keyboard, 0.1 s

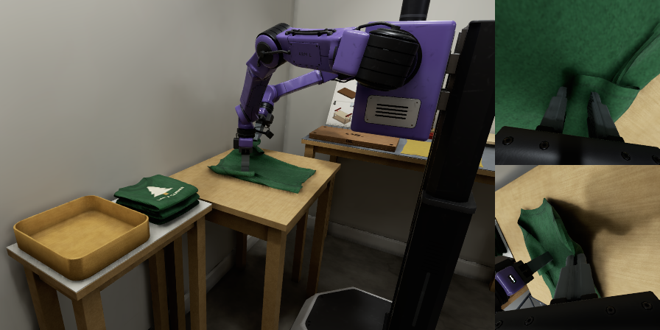R 47 335 1261, -27 84 -47, 42 54 73, 3. L 5 406 1080, 0 100 -4, -1 -4 -100, 32. Base. Camera 1149, 1 34 94, 100 -4 0

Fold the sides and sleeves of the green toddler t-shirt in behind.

R> z2 L> f1
